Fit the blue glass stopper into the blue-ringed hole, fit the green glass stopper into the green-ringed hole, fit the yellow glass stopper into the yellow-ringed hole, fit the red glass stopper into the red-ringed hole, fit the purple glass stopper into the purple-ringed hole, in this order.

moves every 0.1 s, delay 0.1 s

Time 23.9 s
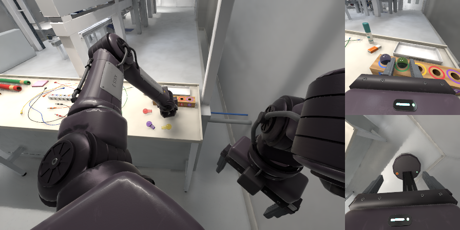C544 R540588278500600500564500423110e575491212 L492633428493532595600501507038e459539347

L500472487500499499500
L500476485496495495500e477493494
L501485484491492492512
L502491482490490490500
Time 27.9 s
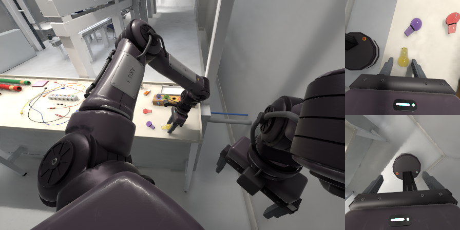C544 R540588278500600500564500423110e574491212 L496644372456590497493500600050e479531345

L500499499500500500460
hold
L499499498500500500460
L499499498501500500468
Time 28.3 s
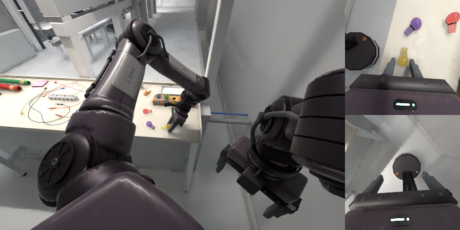C544 R540588278500600500564500423110e574491212 L496644372456590497493500600032e479531345

hold
hold
hold
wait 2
L500489499
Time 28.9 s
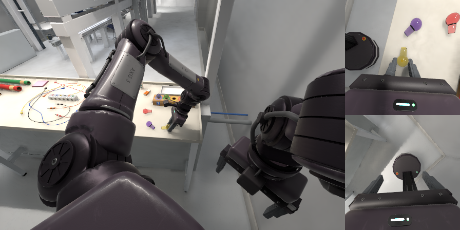C544 R540588278500600500564500423110e574491212 L496644372456590497493500600030e479531345

L500479500500500499500
L501477505503498493500
L502480511506497487500
L502483517507497485500
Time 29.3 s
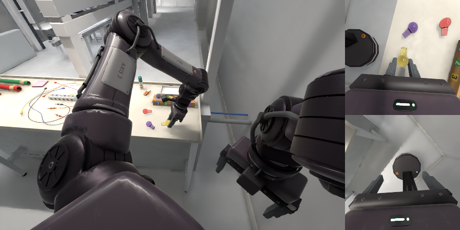C544 R540588278500600500564500423110e574491212 L496636374463593500492497600030e473527344

L503485520507497485500
L505486522507496485500
L505487523507496484500
L505489524506496484500
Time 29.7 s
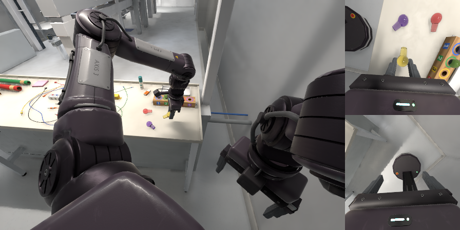C544 R540588278500600500564500423110e575491212 L499630384486599508484490598030e455526343

L504490524506496484500
L504490524506496484500
L504490524505496484500
L504491525505497484500
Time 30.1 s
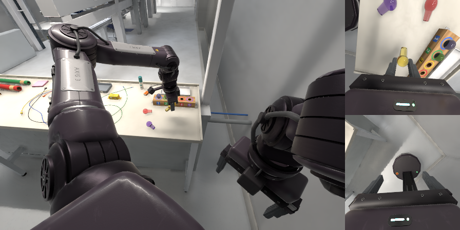C544 R540588278500600500564500423110e575491212 L501626395510598516476487596030e440532340

L504492525505497484500
L504492524504496483500
L505492524504496483500
L505494525504497483500
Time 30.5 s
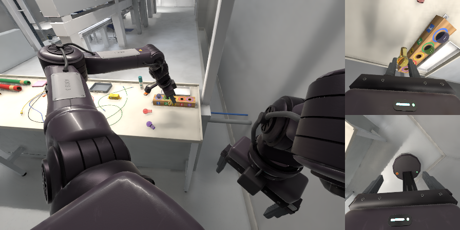C544 R540588278500600500564500423110e575491212 L503623407533592523467488594030e430542338

L504495525503497483500
L504496525502497483500
L504497524503497483500
L503500521503497483500
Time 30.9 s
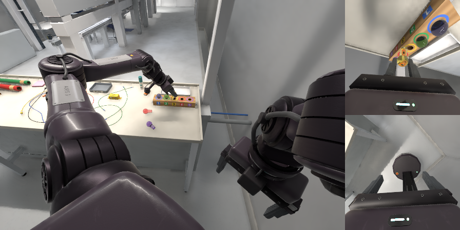C544 R540588278500600500564500423110e575491212 L505622419554579528460494592030e427548337

L502503517502498483500
L501504509502499486500
L501504502501499490500
L500502499501499494500
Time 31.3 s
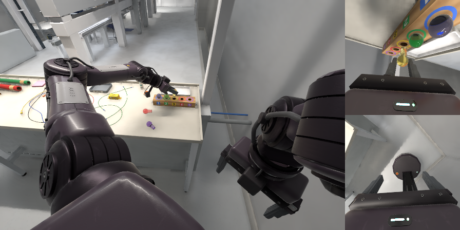C544 R540588278500600500564500423110e575491212 L506624426570564532457501590030e428550337

L500499497
hold
hold
hold
hold
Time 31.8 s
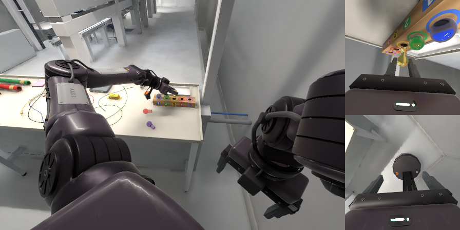C544 R540588278500600500564500423110e575491212 L507625426572562533457502590030e427551337

L499498497
hold
hold
L499497497
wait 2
L498500497
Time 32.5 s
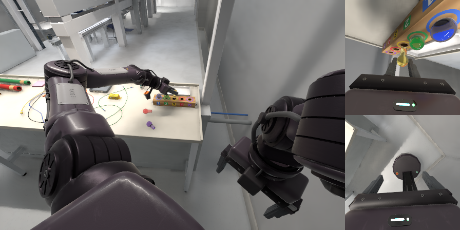C544 R540588278500600500564500423110e575491212 L507624426572562533457502590030e427552337

L497503497
L498505497
L499507497
L500510497
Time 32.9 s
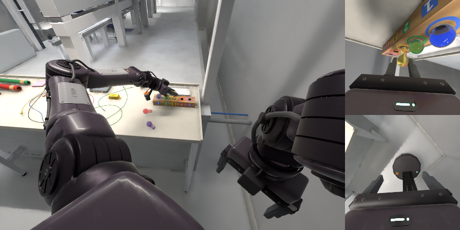C544 R540588278500600500564500423110e575491212 L506627426572562533457502590030e428551337

L500511497
L499510497
L499507498
L499503498
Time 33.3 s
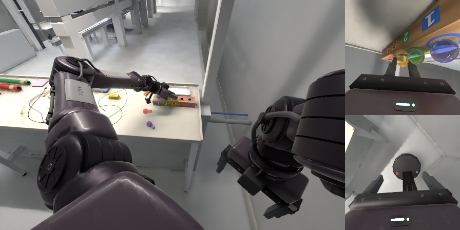C544 R540588278500600500564500423110e575491212 L506633426572562533457502590030e431550339

hold
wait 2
L499499497499500500515
L499499497499500500508
hold
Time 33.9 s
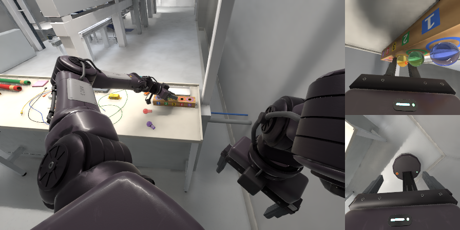C544 R540588278500600500564500423110e575492212 L506633426572561533457503590030e432550339

hold
hold
L500498498
hold
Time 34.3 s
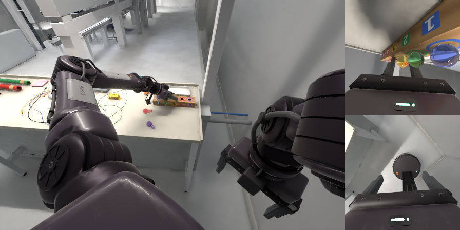C544 R540588278500600500564500423110e575491212 L506633426572562532457503590038e432550339

hold
L499497498
hold
hold
L495483497
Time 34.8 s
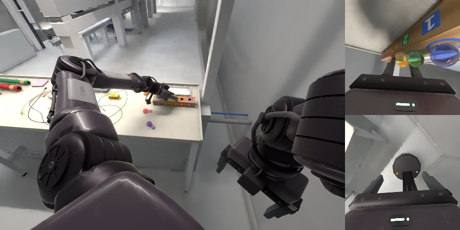C544 R540588278500600500564500423110e575491212 L506633426572562532457503590038e432550339

L489469495501500501500
L482470489500501503500e472527481
L476479483498503505512
L469487480498504507500
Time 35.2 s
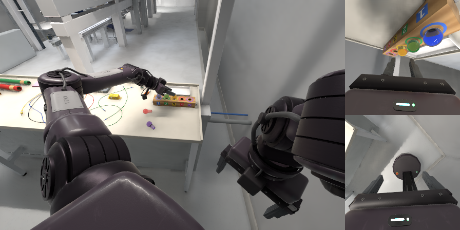C544 R540588278500600500564500423110e575492212 L500624424570564532458502591038e423557334

L463493478498505508500
L459498476497505509500
L458501476497504509500
L458504477498504508500
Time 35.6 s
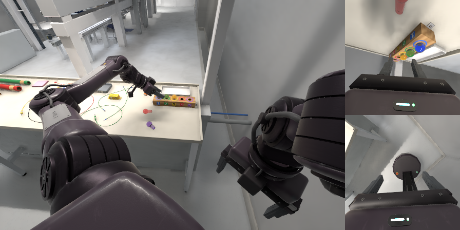C544 R540588278500600500564500423110e575492212 L484621415564573525464500593050e417567327

L459507477498505508500
L460511477497505509500e492498492
L461515478497505509500e492495492
L470517483498504507500e495497496
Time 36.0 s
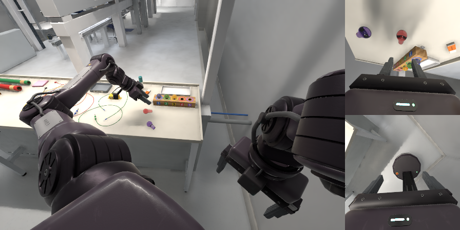C544 R541588278500600500564500423110e575491212 L466625406556581518470499595050e413570321

L484516490498503505500
L493511495498502504500
hold
L500500498
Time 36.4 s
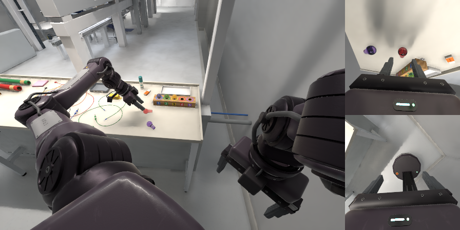C544 R541588278500600500564500423110e575492212 L460632402551585514474500597050e412569320

hold
hold
hold
hold
L500499499
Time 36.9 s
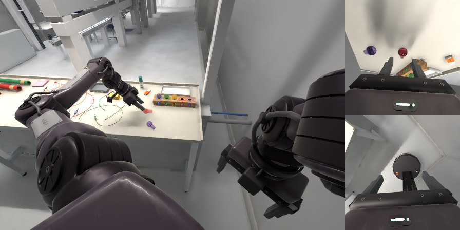C544 R541588278500600500564500423110e575492212 L460632402551585514474500597050e412569320

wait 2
L501501499
L503511499
L505520500
L505522500501501500500
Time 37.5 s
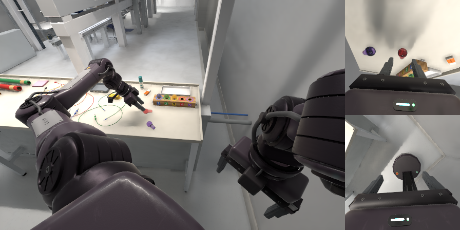C544 R541588278500600500564500423110e575492212 L461634403551585514474500597050e412569321

L505518500
L503512499
L502506498
L501502498
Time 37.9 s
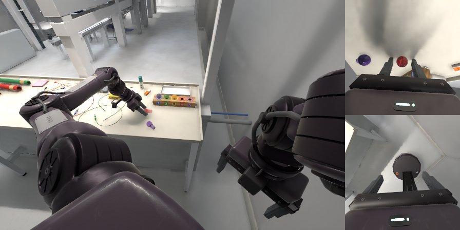C544 R541588278500600500564500423110e575492212 L462643403551585513475500597050e413570321

hold
hold
L500498499500500500460
L500498499500500500460
L499498498500500500460
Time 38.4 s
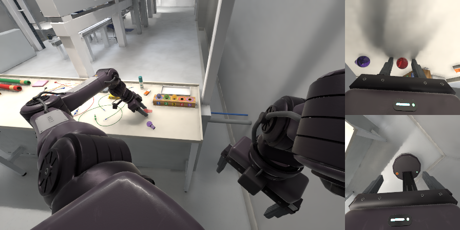C544 R541588278500600500564500423110e575492212 L463644403551585514475500597050e413570322

hold
L500499498500500500465
hold
hold
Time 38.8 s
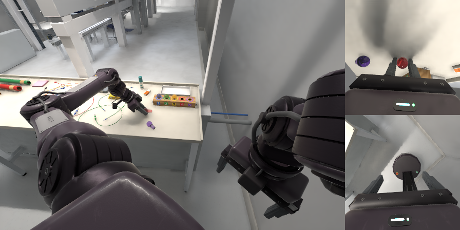C544 R541588278500600500564500423110e575492212 L463643403551585513475500597030e413570322

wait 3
L500489498
L500480498501500500500
L504479500506504503500
L508482502512509505500
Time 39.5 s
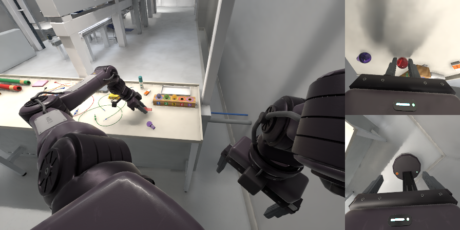C544 R541588278500600500564500423110e575492212 L463639403551585514475499597030e413570321

L512485503514512507500
L515488505513512508500
L517488506513511508500
L517490506513511508500e503500504
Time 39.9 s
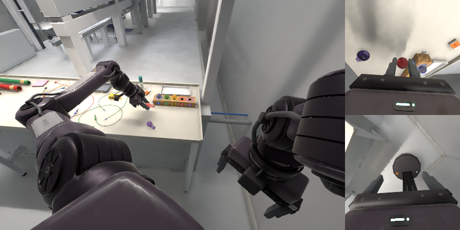C544 R541588278500600500564500423110e575492212 L468633406545586522492479597030e412570320

L517490506513511508500e504500505
L517490506512511509500
L517491506512511510500
L518492506512511510500e507497509
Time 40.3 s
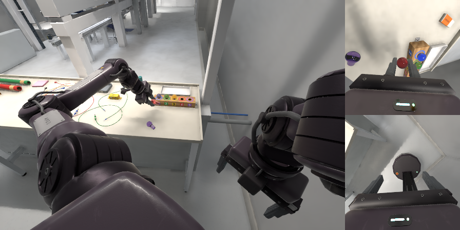C544 R541588278500600500564500423110e575492212 L475629409539587532512461591030e413569322

L518492506511511510500
L518492506511511511500
L517493506511511511500
L518493505510511511500
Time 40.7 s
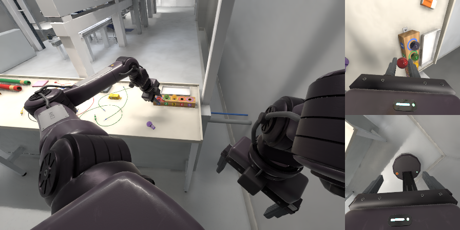C544 R540588278500600500564500423110e575492212 L483627412531586541535450579030e416566326

L518493506510511512500
L518493506510511512500
L518493506509511512500
L518494506509511513500
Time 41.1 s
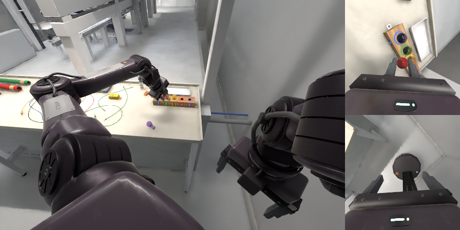C544 R540588278500600500564500423110e575492212 L492624416523584550557447563030e420559331

L518495506508510514500
L518495506508510514500
L518494506508510514500
L518496506507510514500
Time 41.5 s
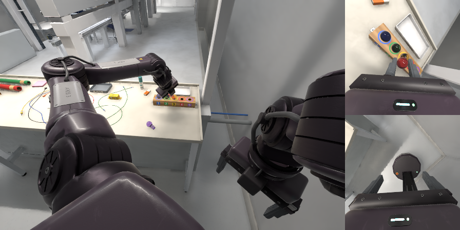C544 R540588278500600500564500423110e575492212 L500622419514581557576454546030e429549338

L519496507507510514500
L518497506507510515500e538477512
L518498506506510515500e542474509
L518499506506509515500e545480508
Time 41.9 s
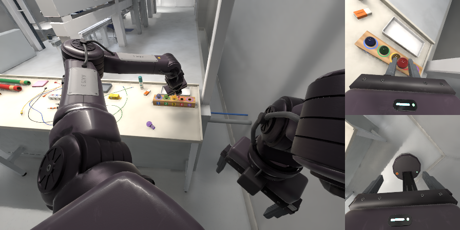C544 R540588278500600500564500423110e575491212 L508622422506577564591469529030e443539343

L515502505506509516500
L512505503505509515500
L507504502504507512500
L502503500503505510500
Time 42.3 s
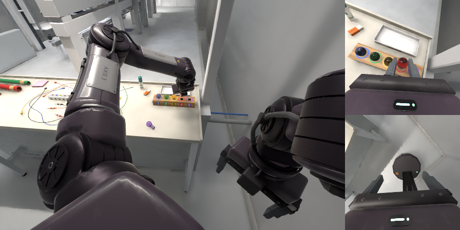C544 R540588278500600500564500423110e574491212 L515623425498571570599490513030e460533346

L500501498
L500500498
L500499498500500500500
hold
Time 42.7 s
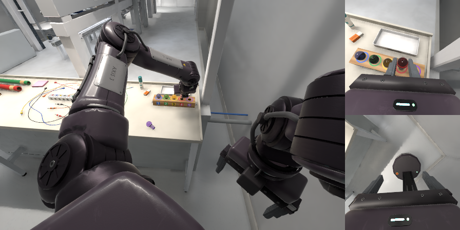C544 R540588278500600500564500423110e574491212 L515625426495569572600499509030e465533346

hold
L500502498
L500505497500500501500
L500507497
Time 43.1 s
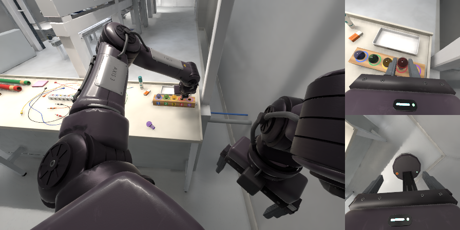C544 R540588278500600500564500423110e574491212 L516626426494569572600499509030e465533346

L500508498
L500510499
L500512499
L499512498
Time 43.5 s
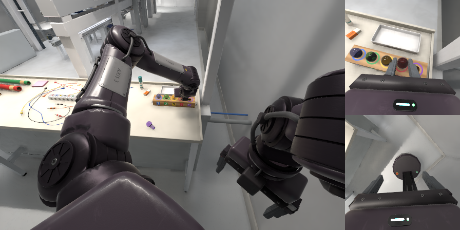C544 R540588278500600500564500423110e574491212 L516631426494569572600500509030e467535347

L500508498
L500504498
hold
hold
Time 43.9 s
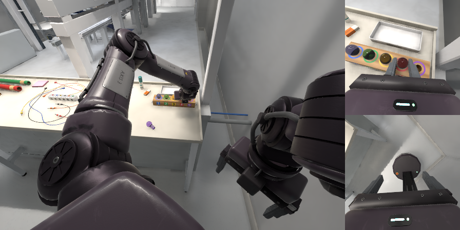C544 R540588278500600500564500423110e574491212 L516634426494569572600500509030e469537347

L500500498
L500500498500500500515
L500500498500500500508
hold
hold
